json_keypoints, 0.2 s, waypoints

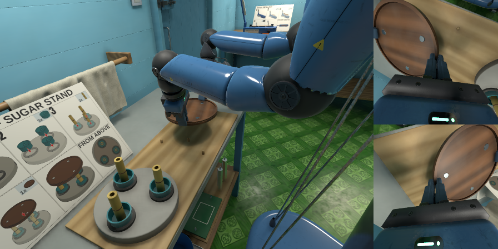R 507 -218 125, 3 33 -94, 9 94 33, 8. L 501 -20 125, 4 -34 -94, -13 93 -34, 8. Base. Camera 213 497 477, 40 -75 -53, -90 -43 -7
{"right": {"points": [502.7, -257.5, 237.7, 505.7, -230.7, 120.0, 508.1, -204.6, 129.2]}, "left": {"points": [495.5, 20.2, 238.2, 499.0, -7.3, 120.6, 502.6, -33.0, 130.0]}, "base": [0.0, 0.0, 0.000]}

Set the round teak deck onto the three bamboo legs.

{"right": {"points": [492.6, -213.3, 252.1, 497.6, -182.4, 135.8, 500.9, -163.8, 142.7]}, "left": {"points": [508.6, 65.2, 252.5, 510.8, 33.3, 136.4, 511.9, 14.3, 143.5]}, "base": [0.1, -0.2, 0.000]}
